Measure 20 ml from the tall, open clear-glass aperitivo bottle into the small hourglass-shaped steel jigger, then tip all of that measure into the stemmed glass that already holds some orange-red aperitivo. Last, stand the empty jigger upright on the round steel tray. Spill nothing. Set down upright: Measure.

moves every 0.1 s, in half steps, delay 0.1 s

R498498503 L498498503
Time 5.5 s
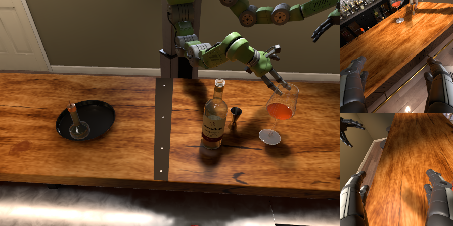C544 R603646456579558520506524403126t518426647i518574647m482574647r482426647e532652505 L687646531462560429427528563126t518574647i518426647m482426647r482574647e650646605

R498492503 L498494503
R498480503e502480497 L498480503e502480497
R498462503e502464497 L496462502e502464497
R496448502e502452497 L496448502e502452497
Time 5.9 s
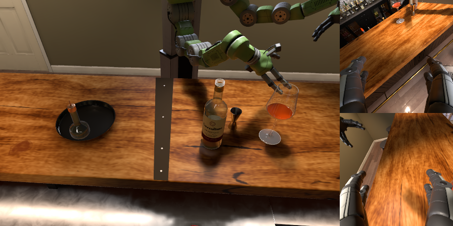C544 R603643456579558520506524403126t518426647i518574647m482574647r482426647e532651505 L688643531462560429427528563126t518574647i518426647m482426647r482574647e650645605

R496448502e502450497 L497448505e502450497
R498452503e502452497 L498452503e502452497
R498460503e503458500 L498460503e501458498
R499472502e502468501 L499472502e500468497
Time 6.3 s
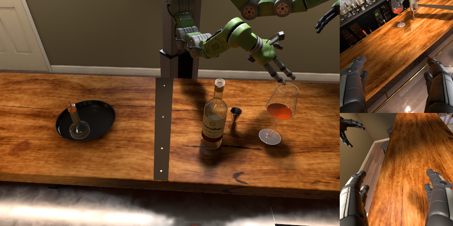C544 R603633456579558520506524403126t518426647i518574647m482574647r482426647e532640505 L687633531462560429427528563126t518574647i518426647m482426647r482574647e650635605

hold
hold
L496500502
hold
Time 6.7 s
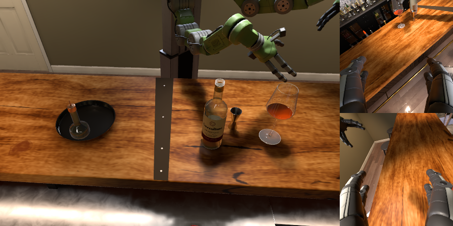C544 R603631456579558520506524403126t518426647i518574647m482574647r482426647e532637505 L688631531462560429427528563126t518574647i518426647m482426647r482574647e650631605

hold
R488500511497506500500
R476502517497516500500
R462504523496524502500
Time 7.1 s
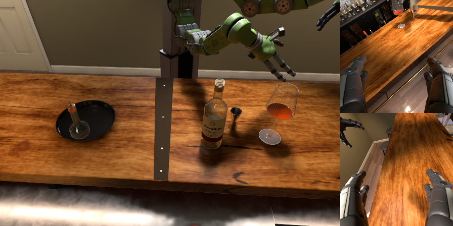C544 R602631457579558517503523403126t518426647i518574647m482574647r482426647e532638506 L688631531462560429427528563126t518574647i518426647m482426647r482574647e650631605

R455504522493530503500
R450506516493534503500
R450506509493534503500
R451506500493534503500
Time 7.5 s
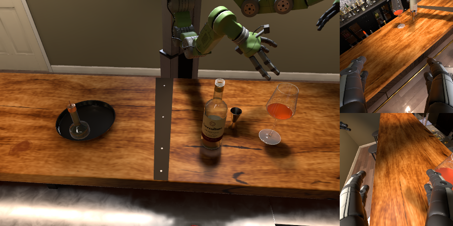C544 R593632460580560495480519404126t518426647i518574647m482574647r482426647e527647515 L687631531462560429427528563126t518574647i518426647m482426647r482574647e650631605

R450506495493536503500
R449504489492536501500
R449504486492536501500
R447504482492536501500
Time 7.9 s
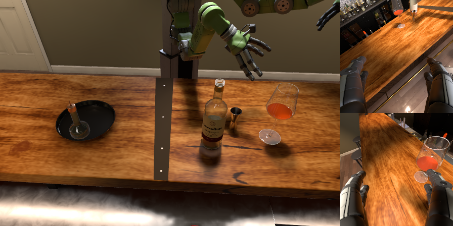C544 R582634457575560471456513411126t518426647i518574647m482574647r482426647e523655522 L687631531462560429427528563126t518574647i518426647m482426647r482574647e650631605

R445504481493536500500
R442504479493536500500
R441506476493536503500
R441506476493536503500
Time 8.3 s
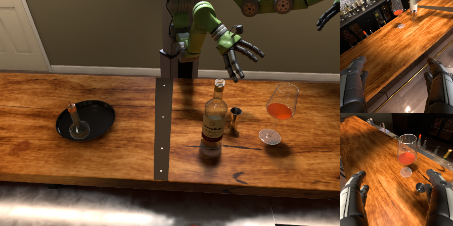C544 R571635452565558450434509425126t518426647i518574647m482574647r482426647e520660527 L687631531462560429427528563126t518574647i518426647m482426647r482574647e650631605

R439506475493536500500
R436508473493538500500
R433508473492538501500
R433508473492538501500
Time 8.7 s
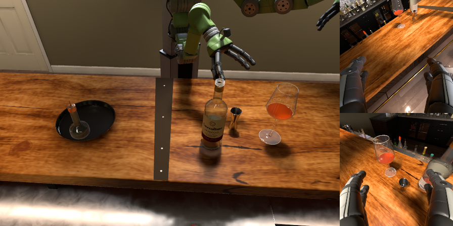C544 R557636446548555432417505445126t518426647i518574647m482574647r482426647e518665530 L687631531462560429427528563126t518574647i518426647m482426647r482574647e650631605

R433510473493536503500
R431512474493536503500
R432514475493536503500
R443512480493530503500
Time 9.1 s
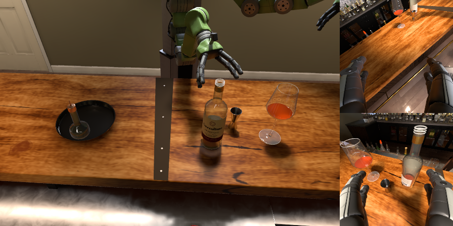C544 R543639439528552419405502468126t518426647i518574647m482574647r482426647e517669533 L687631531462560429427528563126t518574647i518426647m482426647r482574647e650631605

R457508485495522504500
R476504493496512502500
Re505512482
Re505510482
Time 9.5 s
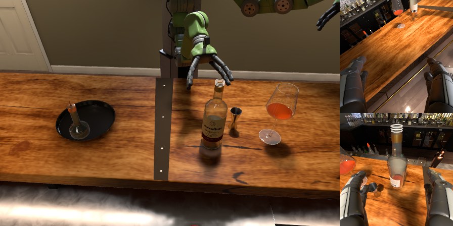C544 R535641436516550415402500481126t518426647i518574647m482574647r482426647e516671534 L687631531462560429427528563126t518574647i518426647m482426647r482574647e650631605

R499498502
hold
R498500499t500503500i500497500m500497500r500503500
R499510487t500508500i500492500m500492500r500508500
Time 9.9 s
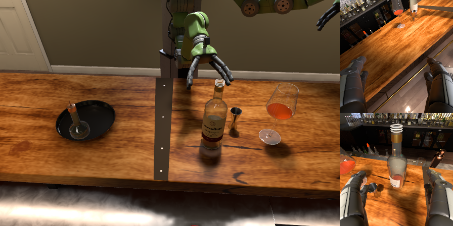C544 R535640436516550415402500481126t518426647i518574647m482574647r482426647e517673533 L687631531462560429427528563126t518574647i518426647m482426647r482574647e650631605

R501524474t500512500i500488500m500488500r500512500
R505536455t500511500i500489500m500489500r500511500
R508542440500502500500t500508500i500491500m500491500r500509500
R509546431t500506500i500496500m500496500r500504500
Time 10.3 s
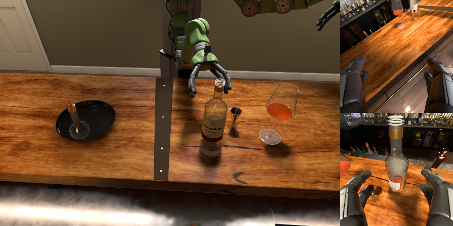C544 R536646429516550415402500481106t518439647i518561647m482561647r482439647e517674531 L687631531462560429427528563126t518574647i518426647m482426647r482574647e650631605

R512542430t500499500i500499500m500499500r500501500
R509536438t500502501i500488501m500488501r500512501
R508530450t500497500i500499500m500499500r500501500
R506522463t500501500i500498500m500498500r500502500
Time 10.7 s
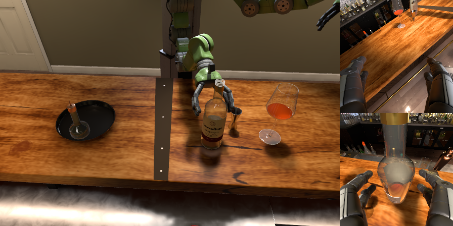C544 R539655415515551415402500482096t518441647i518554647m482554647r482446647e518674526 L687631531462560429427528563126t518574647i518426647m482426647r482574647e650631605

R503514475t500513500i500485500m500485500r500515500
R501506488t500502499i500502499m500502499r500498499
Ri500504499m500504499r500496499
Rt500494499
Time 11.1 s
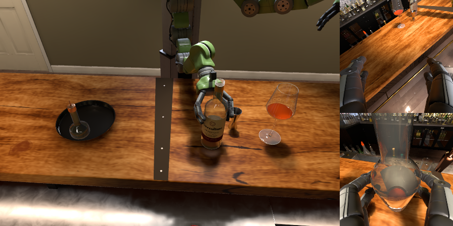C544 R539658410515550415402500482090t518446647i518551647m482551647r482449647e518673523 L687631531462560429427528563126t518574647i518426647m482426647r482574647e650631605

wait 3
R498498503
R498496503
hold
hold
